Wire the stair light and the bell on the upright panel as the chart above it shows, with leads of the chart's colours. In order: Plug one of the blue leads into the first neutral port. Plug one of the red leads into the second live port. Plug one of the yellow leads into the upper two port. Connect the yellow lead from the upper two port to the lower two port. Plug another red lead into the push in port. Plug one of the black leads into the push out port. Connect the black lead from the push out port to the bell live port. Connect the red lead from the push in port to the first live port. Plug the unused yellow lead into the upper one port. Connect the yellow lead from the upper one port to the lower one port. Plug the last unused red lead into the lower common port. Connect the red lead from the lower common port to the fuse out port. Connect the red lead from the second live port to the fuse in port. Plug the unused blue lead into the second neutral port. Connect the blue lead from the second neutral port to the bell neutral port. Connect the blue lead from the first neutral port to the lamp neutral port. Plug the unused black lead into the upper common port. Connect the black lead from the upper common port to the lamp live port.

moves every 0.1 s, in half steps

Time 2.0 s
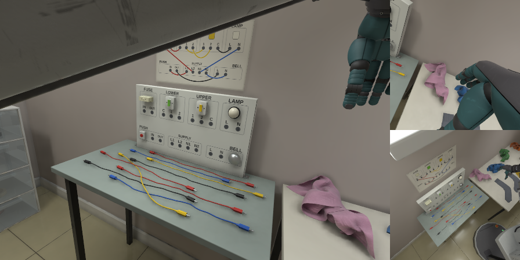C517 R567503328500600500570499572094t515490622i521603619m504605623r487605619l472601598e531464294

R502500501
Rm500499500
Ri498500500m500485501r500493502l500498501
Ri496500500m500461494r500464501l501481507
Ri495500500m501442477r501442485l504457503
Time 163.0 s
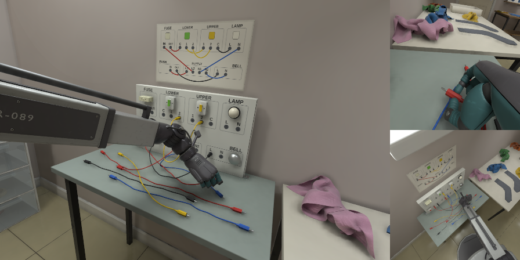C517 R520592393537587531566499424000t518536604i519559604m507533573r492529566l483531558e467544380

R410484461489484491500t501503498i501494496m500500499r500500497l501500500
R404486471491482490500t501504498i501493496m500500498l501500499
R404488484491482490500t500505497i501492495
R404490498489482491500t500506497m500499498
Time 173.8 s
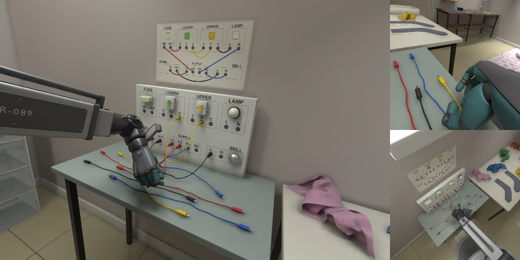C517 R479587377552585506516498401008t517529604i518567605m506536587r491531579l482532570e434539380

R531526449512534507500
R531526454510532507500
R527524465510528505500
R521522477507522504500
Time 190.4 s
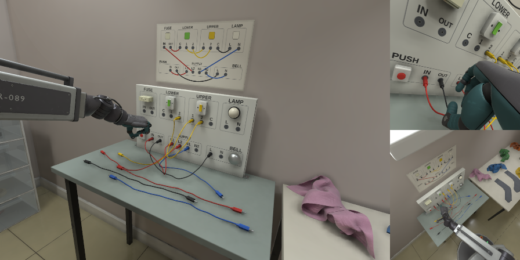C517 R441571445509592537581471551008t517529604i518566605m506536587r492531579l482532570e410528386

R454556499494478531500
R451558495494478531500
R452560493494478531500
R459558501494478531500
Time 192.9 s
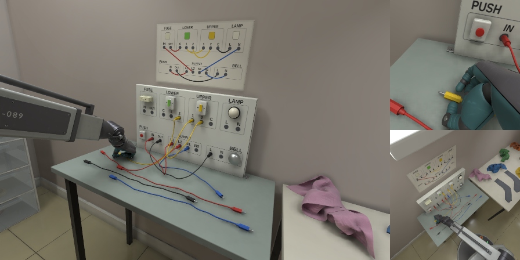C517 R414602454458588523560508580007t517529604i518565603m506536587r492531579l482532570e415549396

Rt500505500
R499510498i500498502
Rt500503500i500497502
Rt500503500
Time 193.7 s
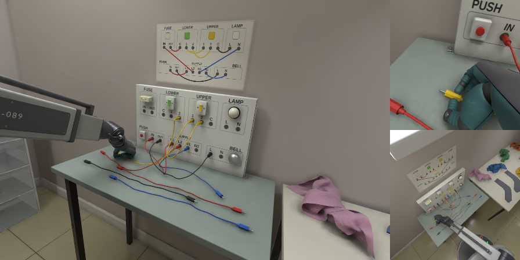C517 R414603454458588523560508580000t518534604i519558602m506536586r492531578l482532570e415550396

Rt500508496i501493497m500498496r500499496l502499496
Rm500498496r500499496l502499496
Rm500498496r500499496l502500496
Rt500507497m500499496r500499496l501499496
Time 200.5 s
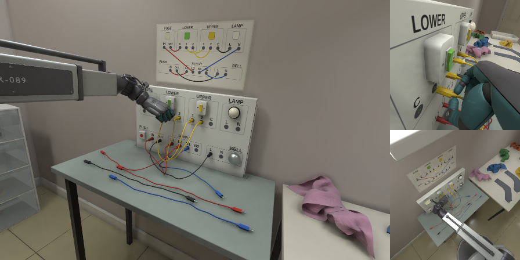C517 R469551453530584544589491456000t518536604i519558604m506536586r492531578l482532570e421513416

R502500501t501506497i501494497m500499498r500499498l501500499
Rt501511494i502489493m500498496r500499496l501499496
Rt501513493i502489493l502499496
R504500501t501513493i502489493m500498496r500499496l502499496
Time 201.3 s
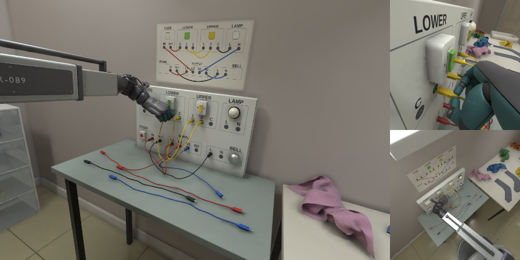C517 R469551453530584544589491456000t516539604i520554602m507533578r492529571l484530561e422513416

R505500511t503513492i502490493m500499496r500499496
R506500513m500499496r500499496l500501498
R506500515m500499496r500499496
R506500513500500500500
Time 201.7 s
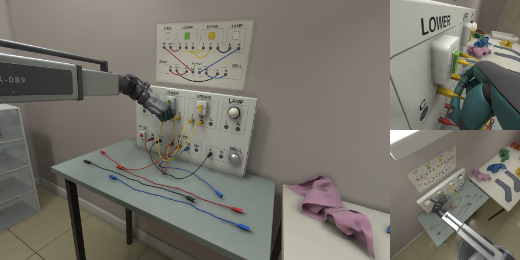C517 R470551455530584544589491455000t516539603i520555602m507532573r492528567l483530558e422513418

R506500513m500500497r500500497l500501499
hold
hold
R501502504m500501498r500500498
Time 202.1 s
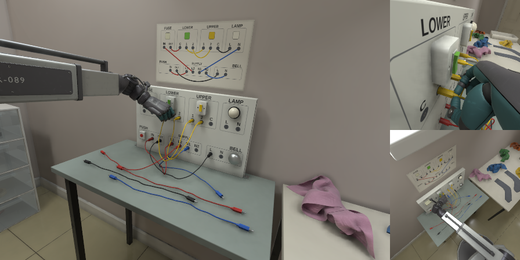C517 R470551455531584545589491455000t516540603i520555602m507532571r492528565l483531557e422513418

R497500497t503508495i501493496m500501502r500501501l500500502
R495500495t501499499i499502501m500502509r499501506l500500504
R496498495t501492502i498509503m499503513r499504508l500501512
R495494491t499491501i498511503m499502509r499502510l500500507
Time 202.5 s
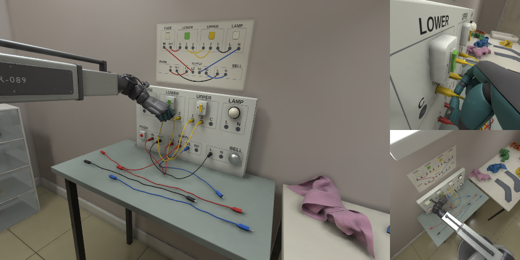C517 R469551454530584544589491456000t517536604i519560604m507534580r491530572l483531564e421513417

R493490483t500497501i499503501
R493486469501504502500t500499500i500501501m500501503r500500504l500500502
R494486456501508502500t501497499i500502500m500501503l499501505
R503494437501518502500t500496500
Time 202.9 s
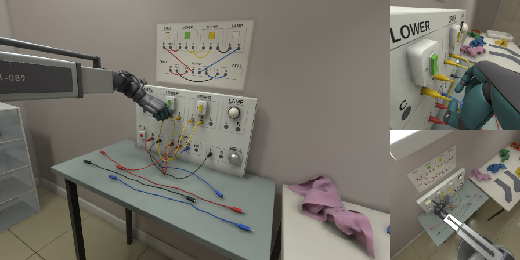C517 R467548446532584543587492452004t518532604i518564605m506535584r491531578l482532568e420511412

R513504421503528503500m500501503
R527516411503532503500
R538526406501534504500
R548534407502536506500
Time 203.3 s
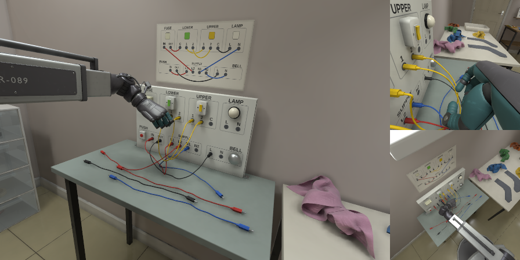C517 R474552426539584537573496432007t517529604i518566605m506536587r491531578l482532570e423512402

R553538410504536505500
R557540415503534503500
R558542419501534504500
R563546422501534504500
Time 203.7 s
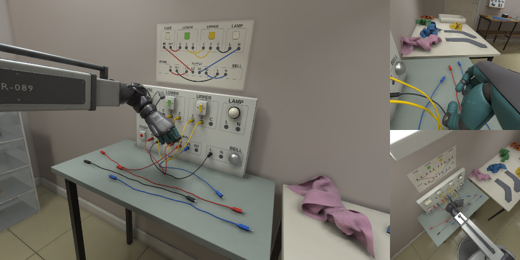C517 R486562408545585529554500416007t517529604i518566605m506536587r491531578l482532570e433518394

R566546427503534503500
R569548428503534503500
R570548432503534503500
R572550438501534504500
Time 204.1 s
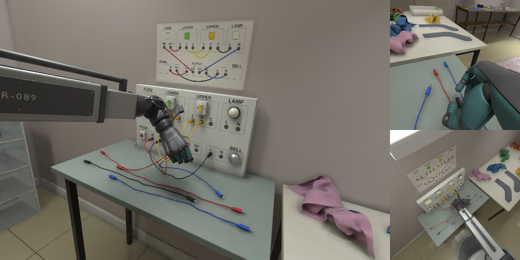C517 R501572392549585519531504405007t517529604i518566605m506536587r491531578l482532570e449526388

R574552439502534506500
R577554443504534505500
R576554447503536503500
R576554453503536503500
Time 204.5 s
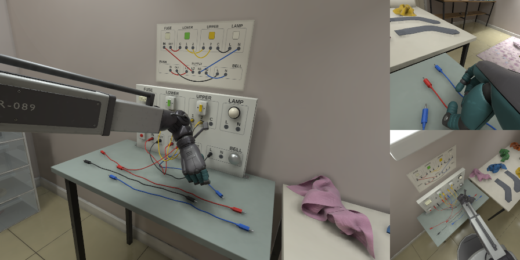C517 R518584380549587508505507400007t517529604i518566605m506536587r491531578l482532570e469535385

R571552459503534503500
R560546468503530503500
R546538479503526503500
R532528487501518502500
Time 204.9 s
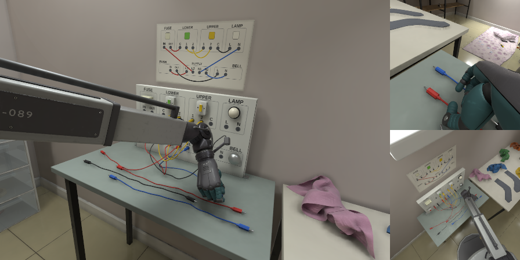C517 R529593373548588500483509402007t517529604i518566605m506536587r491531578l482532570e488543385

R519520495501510502500
R510510497
hold
hold
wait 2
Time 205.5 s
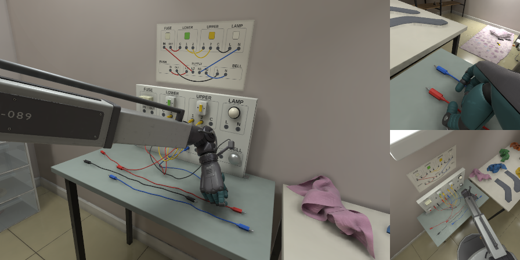C517 R531595372548588499480509402007t517529604i518566605m506536587r491531578l482532570e491545385

R512502499500502500500
R522506496
R529510492500504500500
R531516491500506500500
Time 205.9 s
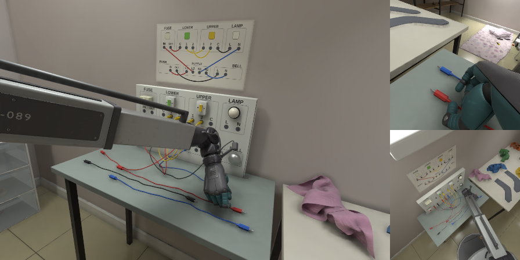C517 R535596371548588498478509403007t517529604i518566605m506536587r491531578l482532570e496546385

R527520494
R522524496
R513522496
R506518498
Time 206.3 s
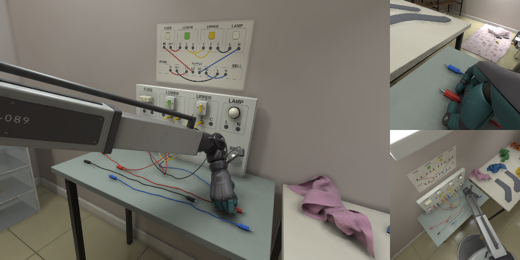C517 R540601370548588497477509403007t517529604i518566605m506536587r491531578l482532570e500550384

R502514499
R502512499t500502500i500499501
R502512501t500505500i500497501
hold
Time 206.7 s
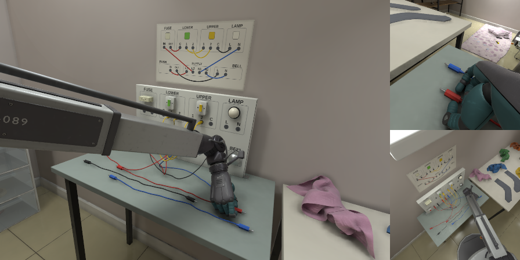C517 R540602370548588497477509403004t517531604i519563603m506536587r491531578l482532570e501552384

Rt500504500i500497502
Ri500497501
Rt500503500i500497501
Rt500500499i500500501
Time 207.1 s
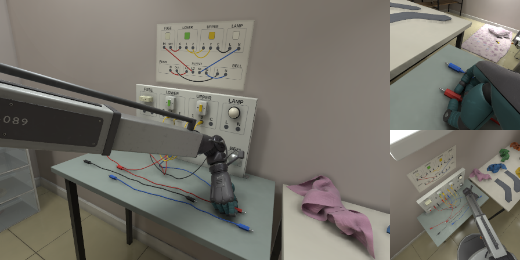C517 R540603370548588497477509403000t518534604i519559603m506536587r491531578l482532570e501552384

Rt500503498i500498500m500499497r500499497l501500498
Rt500506497i501496498m500498496r500499496l502499496
Rm500498496r500499496
Rt500507497i501493498m500498496r500499496l502500496
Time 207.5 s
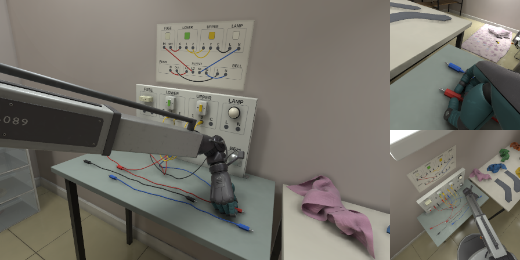C517 R540603370547588497477509403000t518536603i520558602m506535583r491530576l483531567e501552384

Rt500507497m500498496r500499496l501500496
Rm500499496r500499496
Ri501493497m500499496r500499496l501499496
R501502502m500499496r500499496l501500496
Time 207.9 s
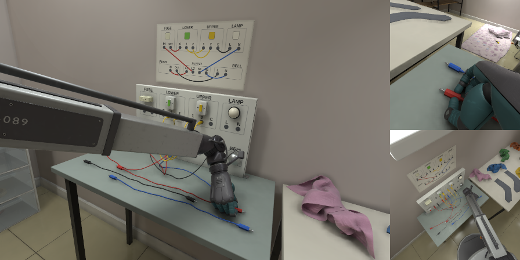C517 R540603370548588497477509403000t518536603i520558603m506533579r492529572l483531562e501552384

R501496502m500499496r500499496
R502490501m500499496r500499496l500500497
R501482502t500505497m501499496r500500496l500500498
R500470500t500502499i500495498m500500496r500500496l500500498
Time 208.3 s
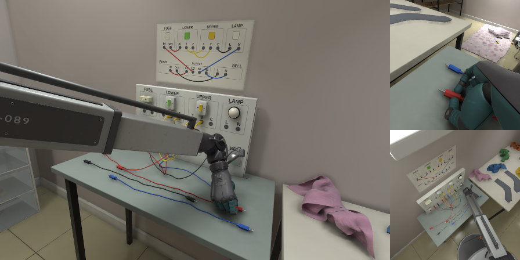C517 R540601370548588497477509403000t518536604i520559604m507532574r492528567l484531558e501550384

R498460501t500501499i500496498m500501498l500500501
R494446502496496499500m500501500r500501498
R489432505493492498500l500500503
R477420509488488495500m500500502r500501499
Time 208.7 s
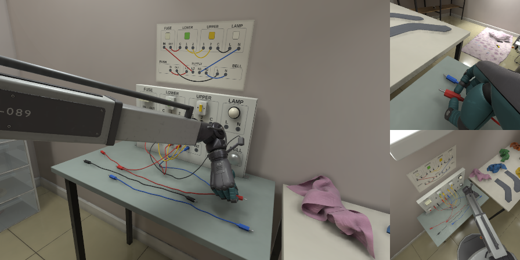C517 R538589371548588496480507402000t518536604i519559604m507532572r492529566l483531558e498540385

R468412511485484492500t500502498i500495497m500500501
R455412517481480491500t500503498i501494497m500500499r500500497l501500500
R446418522479478491500t500504497i501493496m500500498
R435426529478476490500t501505497m500500498l501500499
